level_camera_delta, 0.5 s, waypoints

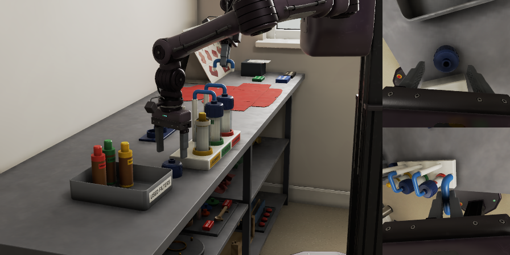R 109 330 1984, -15 91 -38, 32 41 85, 11. L -60 508 1567, 0 100 0, -75 0 66, 80. Base. Camera 582, 0 27 96, 100 1 0

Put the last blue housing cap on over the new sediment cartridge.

R500500500500500500489 L501557501 B500500500
